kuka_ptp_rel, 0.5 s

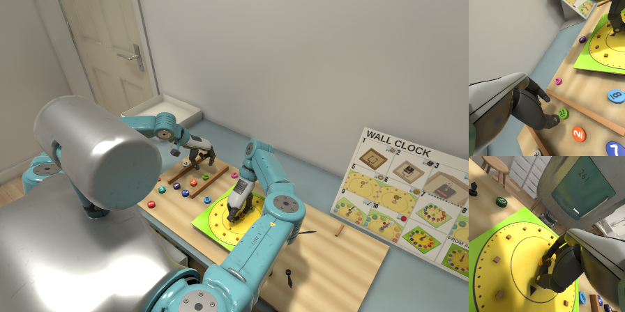R joints 89 -2 -86 50 109 -106 -120, 473 -5 42, 0 0 -100, -100 8 0, 10, tips 17 29 107, 18 63 108, 7 45 62. L joints 83 59 -76 109 63 -58 30, 557 234 81, 0 0 -100, -91 42 0, 21, tips 15 -22 124, 15 -72 126, 6 -44 74. Torso joints 227. Base. Camera -8 -421 801, 58 52 -62, 64 -77 -4

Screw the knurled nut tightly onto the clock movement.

R: PTP_REL {A1 -0.24, A2 -0.43, A3 -0.07, A4 -1.21, A5 -0.37, A6 -0.07, A7 -0.86}
R: GRIP(0.0)
L: PTP_REL {A1 -0.01, A2 -0.08, A3 -0.02, A4 -0.16, A5 0.04, A6 0.03, A7 -0.08}
L: GRIP(20.7)
